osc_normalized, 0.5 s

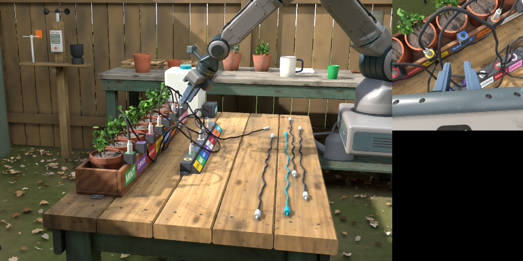R 682 52 193, 54 -24 -81, -40 -92 1, 23. Base. Camera 324 1576 487, 20 -95 -25, -98 -21 1

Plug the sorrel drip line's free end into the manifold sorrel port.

[-0.280, -0.444, 0.013, 0.116, 0.400, 0.398, 0.59, 0.000, 0.000, 0.000]
